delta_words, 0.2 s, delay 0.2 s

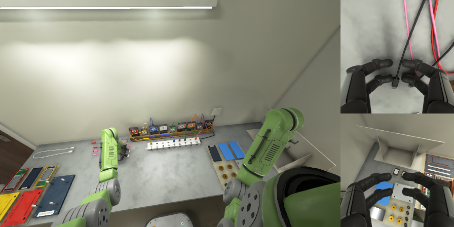R 532 478 327, 59 77 25, 40 -1 -92, 20, tips 19 -18 131, 18 18 131, -18 18 130, -18 -18 131. L -360 808 393, 0 100 0, 5 0 100, 16, tips 19 16 130, 18 -17 130, -18 -16 130, -18 16 131. Base. Camera 808, 0 69 72, 100 0 0

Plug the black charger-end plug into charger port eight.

R right 0 open 1t500499500i500501500m500499499r500501500 L down 5 tipaway 0t500500500i500500500m500500500r500500500 B500500500
